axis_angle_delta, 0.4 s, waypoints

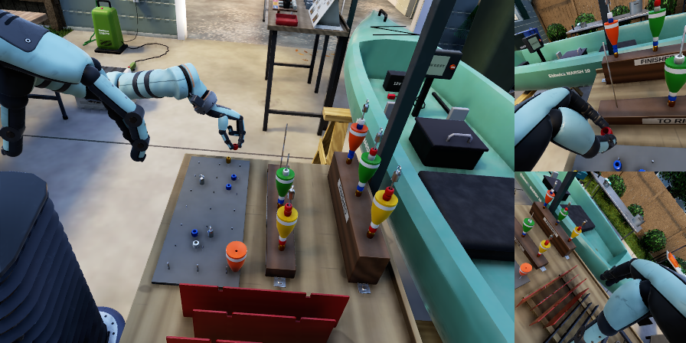R 408 -228 446, 0 0 -100, 100 0 0, 81, tips 13 -10 103, 18 89 104, 3 90 105. L 594 234 120, 17 -47 -87, -94 -34 0, 3, tips 13 -28 104, 13 -50 105, 6 -37 55. Base. Camera 515 -477 616, 15 76 -63, 99 -14 7

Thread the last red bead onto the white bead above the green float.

right position: 0.0 0.0 0.0
left position: 5.2 -6.9 5.4; rotation: -0.31 -0.95 0.05 0.2; gripper: 0.0; thumb: 0.1 -0.9 -0.3; index: 0.2 0.8 -0.3; middle: 0.0 0.0 -0.2
base: 0.0 0.0 0.0
